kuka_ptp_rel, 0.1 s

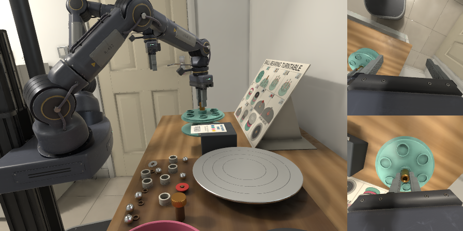R joints -26 58 -2 63 -18 69 19, 563 16 114, 0 0 -100, -24 97 0, 21. L joints -16 7 -12 98 -19 78 8, 401 264 267, 0 0 -100, 0 100 0, 110. Torso joints 466. Base. Camera 282 -843 329, 17 95 -28, 98 -20 -8

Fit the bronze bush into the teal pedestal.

R: PTP_REL {A1 -1.15, A2 0.20, A3 -2.33, A4 0.06, A5 2.06, A6 -0.47, A7 9.38}
R: GRIP(0.3)
